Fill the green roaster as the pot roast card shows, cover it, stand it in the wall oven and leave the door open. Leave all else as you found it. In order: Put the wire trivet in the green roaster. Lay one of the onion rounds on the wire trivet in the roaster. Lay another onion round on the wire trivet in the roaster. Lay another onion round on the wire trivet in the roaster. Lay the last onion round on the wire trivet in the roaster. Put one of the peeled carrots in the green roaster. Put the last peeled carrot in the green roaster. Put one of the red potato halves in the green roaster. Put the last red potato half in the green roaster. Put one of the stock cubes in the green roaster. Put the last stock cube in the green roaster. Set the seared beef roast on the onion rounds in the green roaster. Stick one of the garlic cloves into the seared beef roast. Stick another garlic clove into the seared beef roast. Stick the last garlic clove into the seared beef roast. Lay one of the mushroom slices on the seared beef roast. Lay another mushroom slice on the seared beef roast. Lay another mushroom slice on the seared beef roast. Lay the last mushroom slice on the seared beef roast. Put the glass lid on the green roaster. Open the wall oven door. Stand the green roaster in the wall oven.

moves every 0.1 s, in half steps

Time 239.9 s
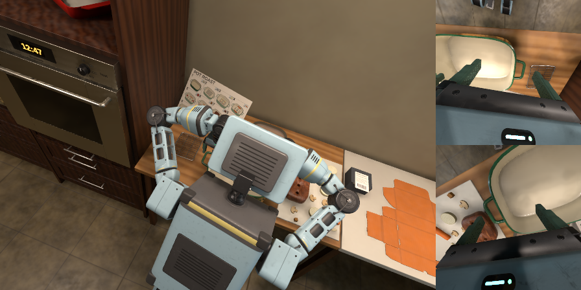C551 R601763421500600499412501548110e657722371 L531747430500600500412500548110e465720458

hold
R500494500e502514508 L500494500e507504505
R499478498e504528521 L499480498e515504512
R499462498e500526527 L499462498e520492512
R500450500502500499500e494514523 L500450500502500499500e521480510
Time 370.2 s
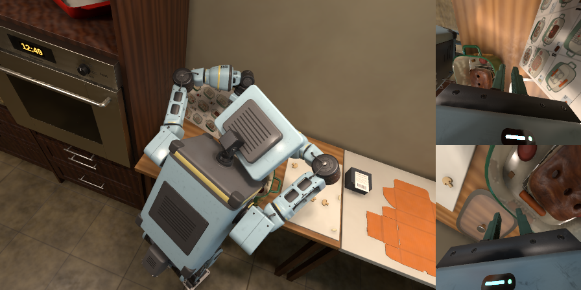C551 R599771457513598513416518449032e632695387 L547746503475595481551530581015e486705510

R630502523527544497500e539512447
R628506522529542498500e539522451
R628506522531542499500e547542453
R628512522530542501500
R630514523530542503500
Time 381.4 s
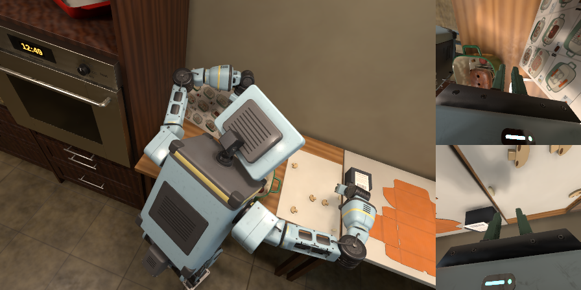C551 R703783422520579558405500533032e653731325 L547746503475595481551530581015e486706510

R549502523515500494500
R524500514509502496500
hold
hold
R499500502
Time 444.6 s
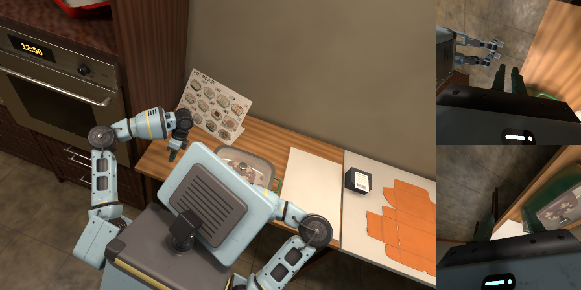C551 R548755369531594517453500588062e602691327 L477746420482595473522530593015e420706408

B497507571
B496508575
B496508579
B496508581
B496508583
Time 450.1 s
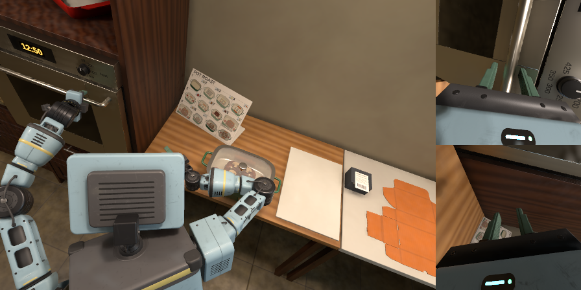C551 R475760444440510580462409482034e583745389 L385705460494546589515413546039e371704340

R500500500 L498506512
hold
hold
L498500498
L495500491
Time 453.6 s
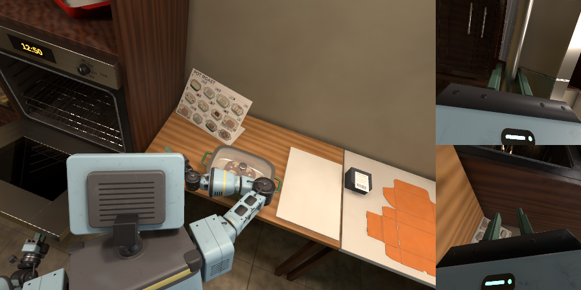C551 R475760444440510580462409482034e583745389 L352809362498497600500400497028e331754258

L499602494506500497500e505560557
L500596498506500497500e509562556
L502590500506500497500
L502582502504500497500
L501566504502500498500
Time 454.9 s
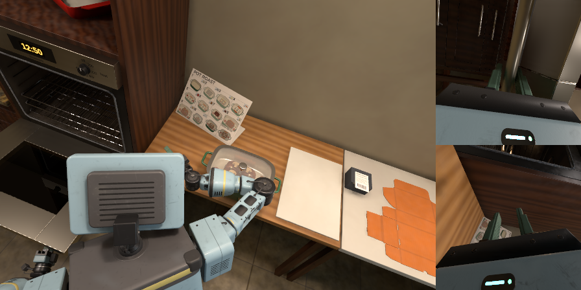C551 R475760444440510580462409482034e583745389 L352836361498490599497401490027e336774274

hold
hold
L500500500500500500518
hold
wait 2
L501502496
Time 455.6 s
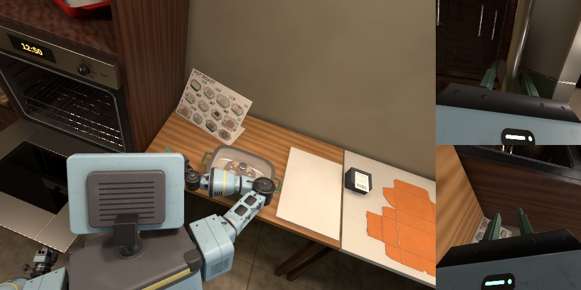C551 R475760444440510580462409482034e583745389 L352836361498490599497401490045e336774274

L500506482
L501508458
L499504425
L494492404
L484462401
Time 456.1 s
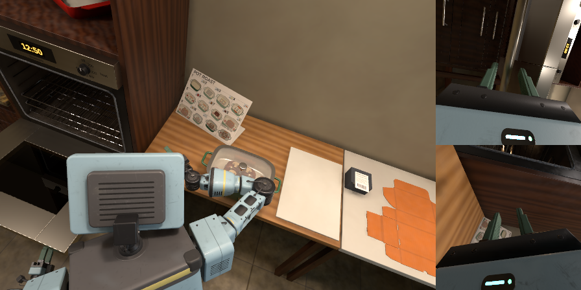C551 R475760444440510580462409482034e583745389 L351836347498490599497401490045e335772266

L480428419500500500500
L484400450
L493382479
L498374500502500498500
L506380519507502495489
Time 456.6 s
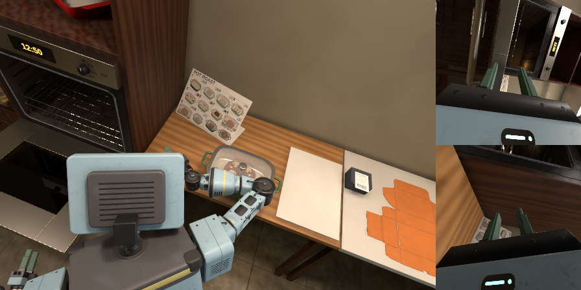C551 R475760444440510580462409482034e583745389 L348809335497490599496401490045e334749245

L514392548514504488500
L521406575521506478500
L527414590526506471500
L528420594527506465500
L529416592527506459500e483534570
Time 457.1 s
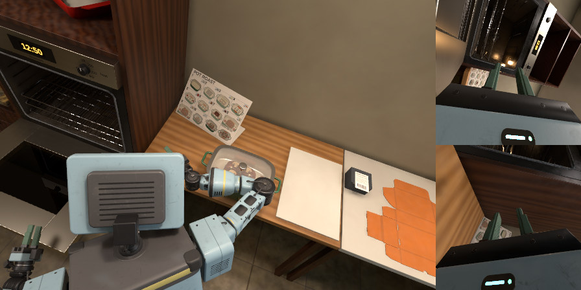C551 R475760444440510580462409482034e583745389 L354784355497472596475407473034e333749249

L527412588528506451500
L523408586528506441500
L516410579525506429500
L505412571525508416500
L498422564522510404500e496512576
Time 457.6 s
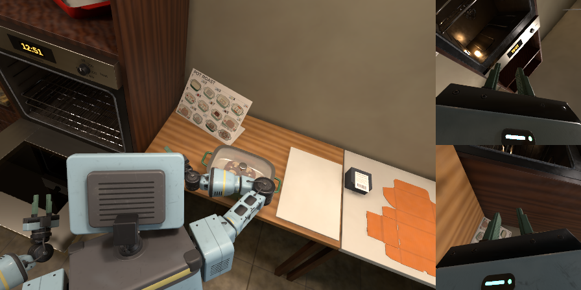C551 R475760444440510580462409482034e583745389 L359760377480455587427447456034e330756270

L489446551515514399500e500504561
L488470543511516399500e499500542
L491492535507518398500e502502533
L502506531503522400500e501498520
L513520526499526399500e499496506
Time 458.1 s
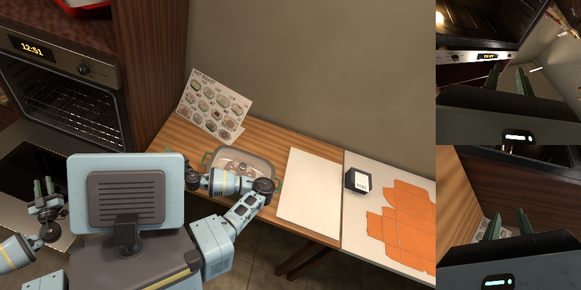C551 R475760444440510580462409482034e583745389 L357753388460477589411534468034e330757281

L524526521497526401500e498494502
L534530516496526407500e498496498
L537526513497524417500e499496494
L531520508495518441500
L520512505496512465500
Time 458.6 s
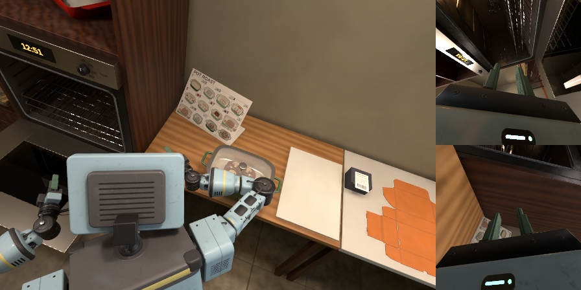C551 R475760444440510580462409482034e583745389 L365759393474507596456588482034e330756281

L508506501498506484500
hold
L500500500
hold
B500499499
B501497492
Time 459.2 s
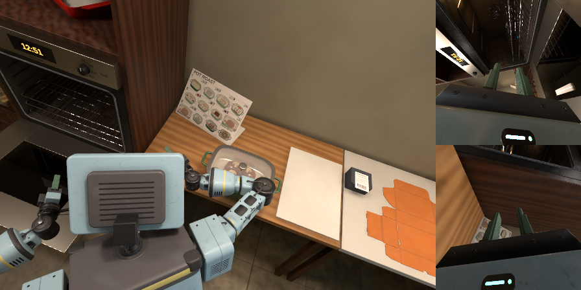C551 R475760444440510580462409482034e583745389 L366760393477510597462591482034e330756281

B501493482
B501488470
B502483459
B503479449
B503475440
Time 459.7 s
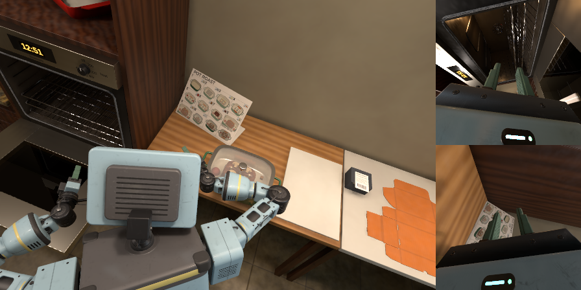C551 R500760447450510586460409487034e601745379 L386760409489509599460591487034e336756302

B502472432
B502470427
B503469424
B503468422
B503468421
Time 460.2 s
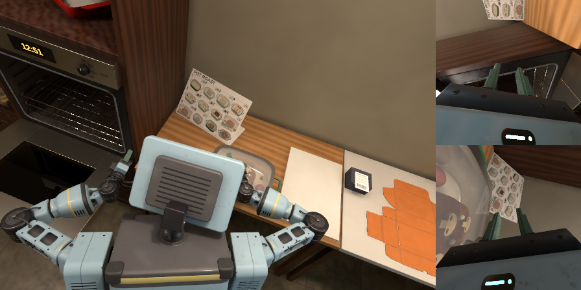C551 R557760441476510596458409498034e635745349 L436760436516510598458591498034e360756346

B502468422
B502469425
B502472431
B503475438
B503478445
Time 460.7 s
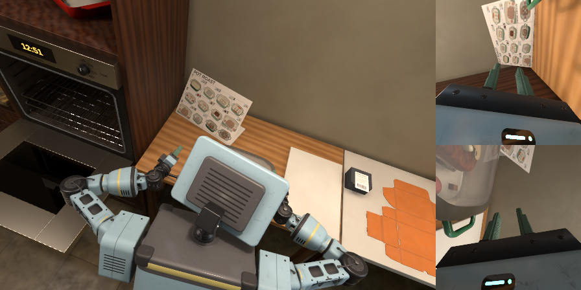C551 R605760423500510600459409509034e660745311 L487760448540510591459591509034e394756382

B502481454
B501486465
B501490476
B501495488
hold
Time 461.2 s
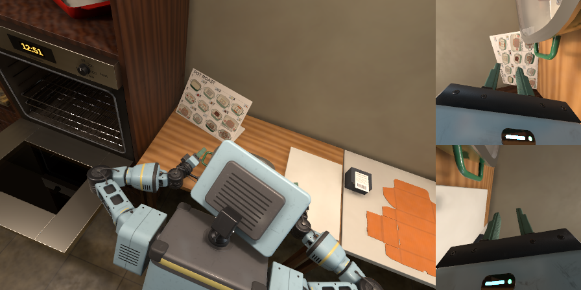C551 R630760408514510599460409514034e668745292 L517760448552509585460591514034e412756394

hold
hold
hold
hold
hold
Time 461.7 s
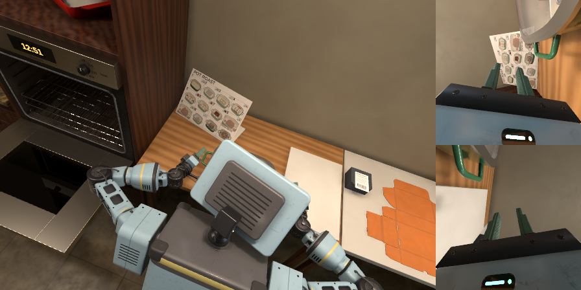C551 R629760408514510599460409514034e667745292 L516760449552509585460591514034e411756394

hold
R493510498 L498510497
R485522494 L494522492
R473542488 L489544486
R461560485 L485562481
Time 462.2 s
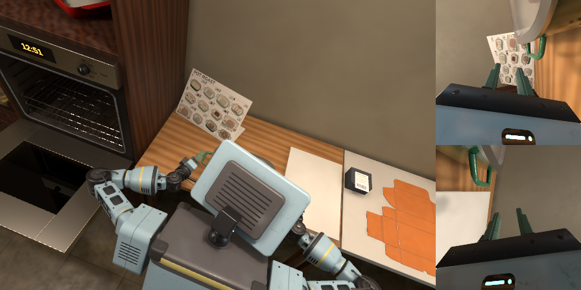C551 R625766406514510599460409515034e667748294 L515767446552510585460591514034e410758393

R452576487 L487578483
R449582496 L494582492e499528488
R468562527 L513560520
R492536559e482544549 L529530548
R505518569e482538539 L534512557
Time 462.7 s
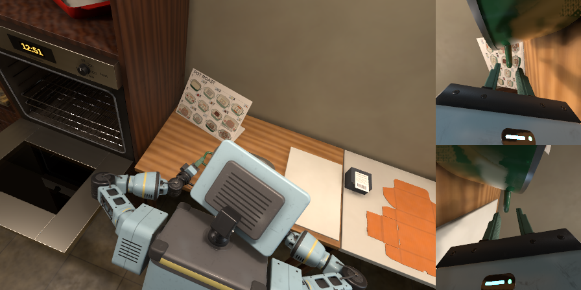C551 R618782413514510599460409514034e664760304 L517782451552509585460591514034e413765392

R507510558e483532531 L529506548
R506502544e487522523 L521502534
R505504529e492516516 L514504522e516514508
R504500515 L509500511
R501500504
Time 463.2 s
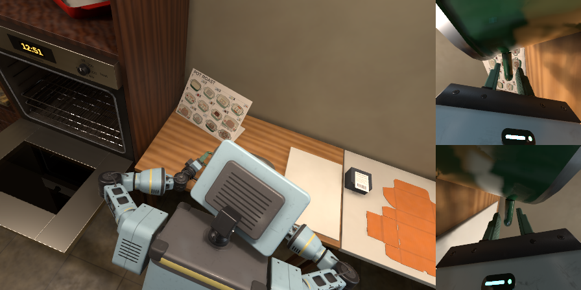C551 R619783422514510599460409514034e661766310 L522783458552510585460591514034e419768396

hold
R500500500500500500466 L499500498500500500466
hold
hold
hold
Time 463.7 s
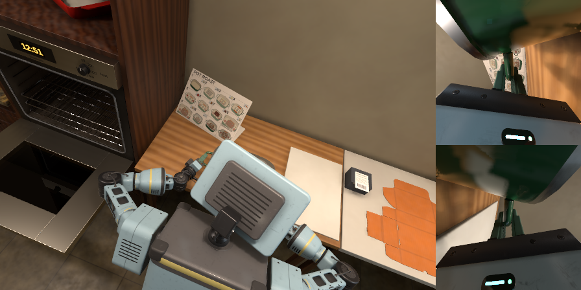C551 R619782422514510599460409515013e661765310 L522782458552509585460591515012e419768396

hold
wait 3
R499492498 L500494500
R499484498e499504496 L500484500
R499464498e501502494 L499464498
R498440494 L498442497
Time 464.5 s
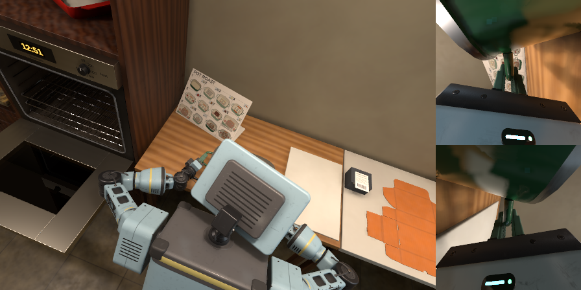C551 R619781422514512598461410517013e661767309 L522782458552512585459590512012e418768396

R495412484504500499500 L495412486
R492392473 L494390472509502495500
R490384465512500496500 L490380465e488462501
R491392462510500497500 L491388462509502495500e486460501
R490394465 L491394462511502494500e488460501
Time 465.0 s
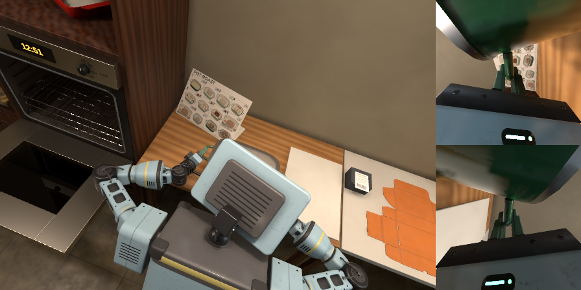C551 R617760415514513598461410517013e664757307 L520760452552512585459590512012e415758397

R492406466512500496500 L490404465e490466500
R491414469 L491412469e493472500
R492424473 L494424472509502495500e496476501
R495444481 L494444479509500495500e496484501
R497458487 L497456487e500486503
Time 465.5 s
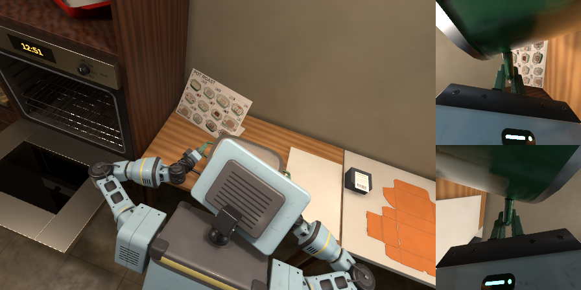C551 R615746409514510598460410515013e666750305 L518746446552510585460590514012e413751397

R500472493 L498470491e498494501
R498478494507500500500 L498476494e497502500
L498478494e497502500
Le497498500
hold
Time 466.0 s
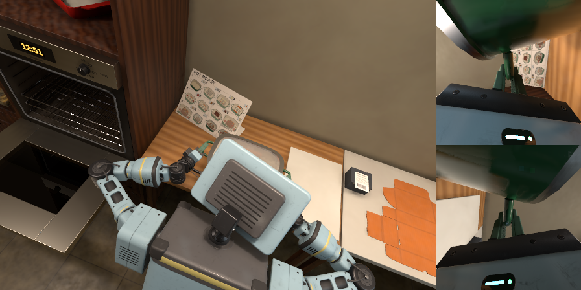C551 R615745409515510598460409515013e666750305 L518745446552510585460590514012e414751397

hold
B498502500
R498480494 B495506500
B492511501
B488516501
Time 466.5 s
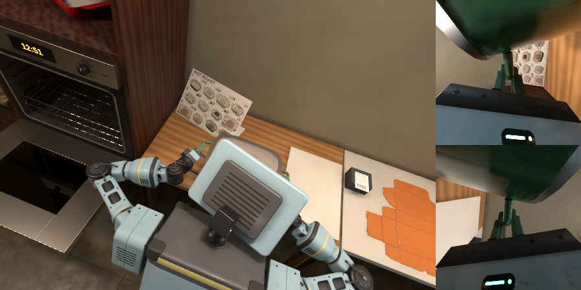C551 R612745408514510598460409515013e663750304 L515745445552510585460590514012e411751396

B485520501
B482523501
B479526502
B477529502
B475532502
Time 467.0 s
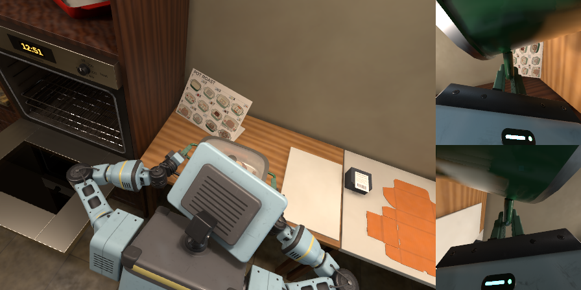C551 R595745403514510599460409514013e647750300 L497745439551510585460590514012e395751391

B473534502
B472536502
B471537502
B470538502
B470539502
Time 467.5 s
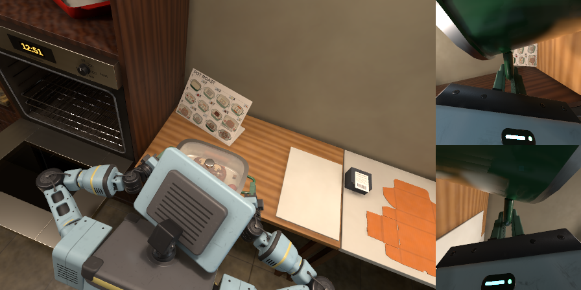C551 R570745396513510599460409514013e624750293 L472745431551510586460590514012e371751382

B471538502
B471537502
B472535502
B474534502
B476531502
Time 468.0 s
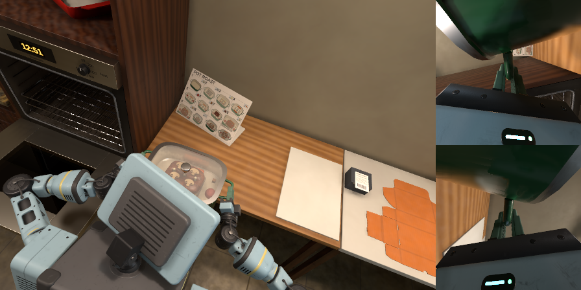C551 R546745388512510599460409514013e600750286 L447745423550510586460590513012e346751373

B477528502
B480525502
B483522501
B486518501
B489514501
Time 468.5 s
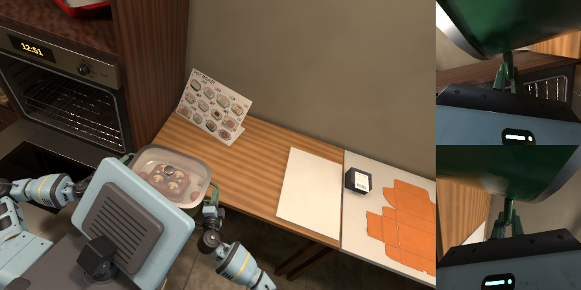C551 R531745384512510599460409514013e585750281 L433745418550510586460591513012e330751367

B493510501
B496505500
hold
B500502500
B500505500
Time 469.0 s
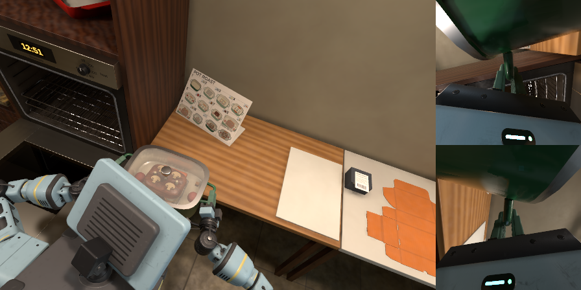C551 R529745383512510599460409514013e581750281 L430745417549510586459590513012e327751365

B500508500
B500511500
B500513500
B500515500
B500517500
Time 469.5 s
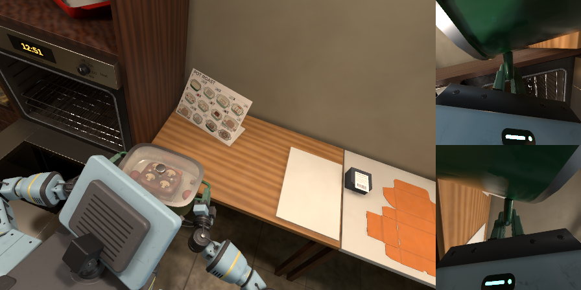C551 R522745385512510599460409514013e576750282 L424745419549510586459590513012e321751367

B500520500
B500522500
B500524500
B500526500
R497480492506498498500 B500528500
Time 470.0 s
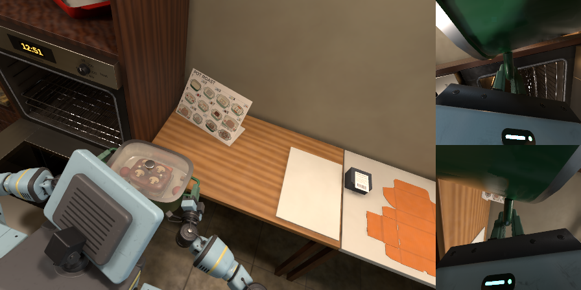C551 R510745389512510599460409514013e564750286 L411745423549510586459590513012e310751371

B500530500
B500532500
B500534500
B500535500
B500536500
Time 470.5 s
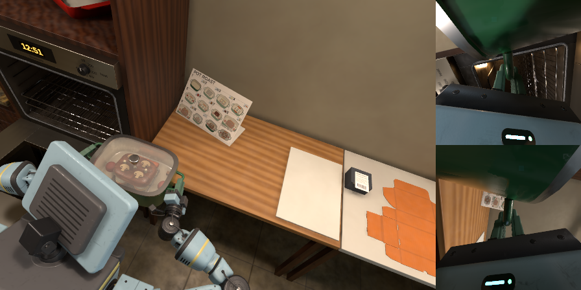C551 R493745395512510599460409514013e548750291 L394745428549510586459590513012e293751377

B500537500
B500538500
B500539500
B500539500
B500540500
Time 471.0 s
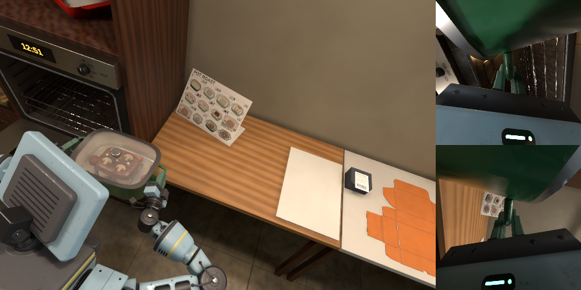C551 R473745401512510599460409514013e528750298 L375745435549510586459590513012e274751383

B500541500
B500541500
B500540500
B500540500
B500540500
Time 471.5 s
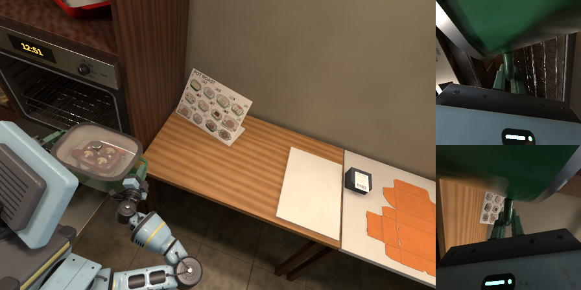C551 R452745408512510599460409514013e507750305 L354745442549510586459590513012e253751390

B500540500
R495478494 B500539500
B500538500
B500537500
B500536500
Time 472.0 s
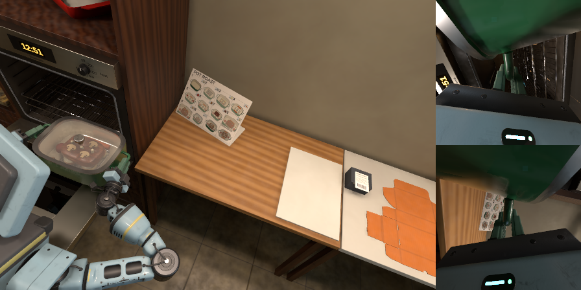C551 R433745414512510599460409514013e487750311 L334745448549510586459590513012e233751396

B500535500
B500533500
B500532500
B500530500
B500528500
